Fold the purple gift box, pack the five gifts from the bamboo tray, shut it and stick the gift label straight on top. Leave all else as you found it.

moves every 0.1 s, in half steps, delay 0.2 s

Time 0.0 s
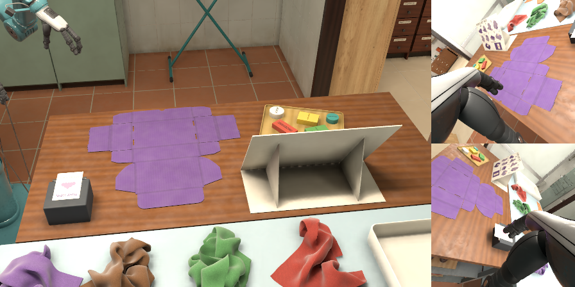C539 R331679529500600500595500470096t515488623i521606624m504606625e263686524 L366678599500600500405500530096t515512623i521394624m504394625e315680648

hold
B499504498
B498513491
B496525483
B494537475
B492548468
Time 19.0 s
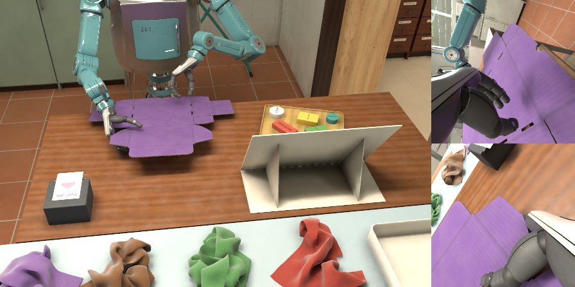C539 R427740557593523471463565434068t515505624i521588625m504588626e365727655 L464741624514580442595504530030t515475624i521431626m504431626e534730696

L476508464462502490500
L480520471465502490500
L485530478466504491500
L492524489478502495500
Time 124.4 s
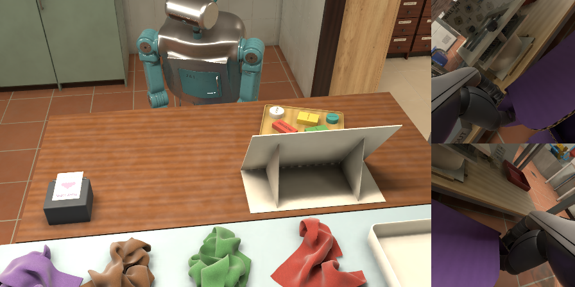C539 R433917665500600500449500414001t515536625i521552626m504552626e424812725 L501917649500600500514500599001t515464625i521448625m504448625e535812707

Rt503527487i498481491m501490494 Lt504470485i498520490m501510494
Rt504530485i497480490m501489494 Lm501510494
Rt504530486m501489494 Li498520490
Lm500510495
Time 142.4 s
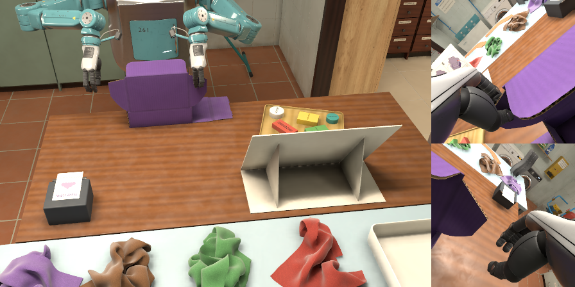C539 R390711593501600497492498400030t515524624i521569625m504569625e323671649 L481708592500600499482501598000t514461623i520450625m504449625e526690661

R506512522495464497500e467514527
R506510522493464496500e468512528
R506510522493464496500
R506510522493462496500
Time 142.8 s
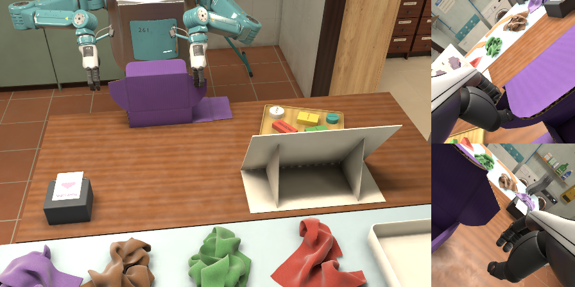C539 R391713598504600494518493402030t515524624i521569625m504570625e316673655 L481708592500600499482501598000t514461623i520450625m504449625e526690661

R506510522496462495500
R505510521496464495500
R505510523494464494500 Lt504472487
R505512523493464496500
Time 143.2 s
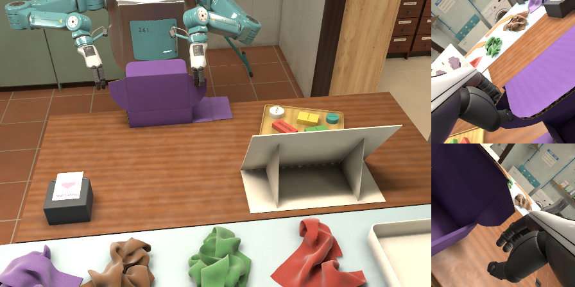C539 R393715603509599491544488411030t515524624i521569625m504570625e311675660 L481708592500600499482501598000t514461623i520450625m504449625e526690661

R506512522495464497500
R506512522495464497500
R506510522494464494500
R506510522494464494500
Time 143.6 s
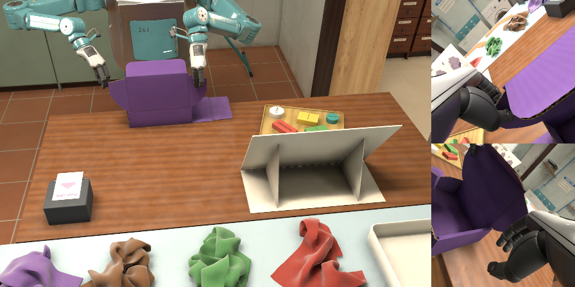C539 R394717608514598489565483426030t515524624i521569625m504570625e307677665 L481708592500600499482501598000t514462623i520450625m504449625e526690661

R505510521495462497500
R507510520495462497500
R514512519495464497500
R536512513496466503500e521500470
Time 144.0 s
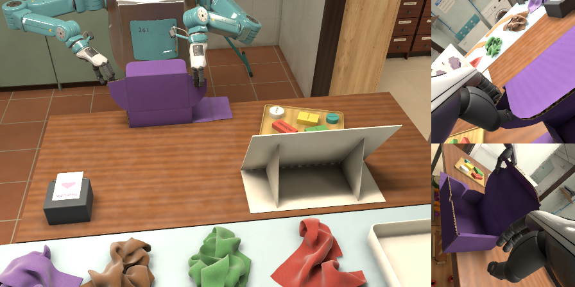C539 R396719613520597489582478447030t515524624i521569625m504570625e305679668 L481708592500600499482501598000t514462623i520450625m504449625e526690661

R562512507500466509500
R587514500503470515500
R603514495505474521500
R610512490504478523500e611488406
